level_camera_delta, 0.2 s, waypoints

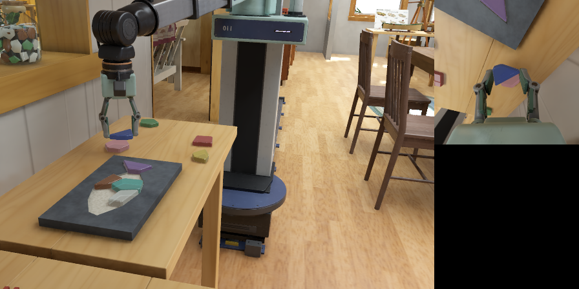R -212 295 829, 0 100 0, -95 0 -31, 51. Camera 357, 1 36 93, 100 -4 0

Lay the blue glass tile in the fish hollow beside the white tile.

R506499434500533500488
